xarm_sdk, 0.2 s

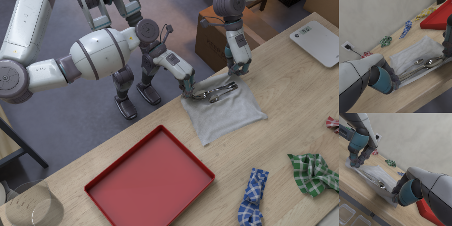R 609 -68 901, 35 6 -94, 93 13 35, 0, tips 19 51 154, 30 63 155, 4 61 155. L 635 130 899, -1 0 -100, -100 7 1, 0, tips 19 -51 153, 31 -57 153, 7 -64 155. Base. Camera 1067 -472 1790, -41 29 -87, 58 81 0
right.set_servo_cartesian([609.0, -67.5, 901.3, 159.3, -0.6, 98.1])
right.set_gripper_position(0)
right.move_thumb(19.0, 51.0, 153.5)
right.move_index(30.2, 63.2, 155.0)
right.move_middle(4.3, 60.7, 154.6)
left.set_servo_cartesian([635.3, 130.5, 898.8, 179.6, -0.1, -93.7])
left.set_gripper_position(0)
left.move_thumb(18.6, -51.1, 152.8)
left.move_index(30.8, -57.4, 153.2)
left.move_middle(7.0, -63.8, 155.3)
base.move(0.0, 0.0, 0.0)

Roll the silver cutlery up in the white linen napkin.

right.set_servo_cartesian([614.6, -71.1, 902.7, 165.3, -0.3, 98.0])
right.set_gripper_position(3)
right.move_thumb(25.3, 87.0, 136.7)
right.move_index(28.6, 39.8, 143.2)
right.move_middle(6.8, 49.1, 148.0)
left.set_servo_cartesian([642.9, 132.6, 898.8, 177.8, -0.3, -95.7])
left.move_thumb(25.4, -84.4, 137.7)
left.move_index(27.8, -38.2, 143.7)
left.move_middle(6.6, -50.6, 148.8)
base.move(0.1, 0.0, 0.0)
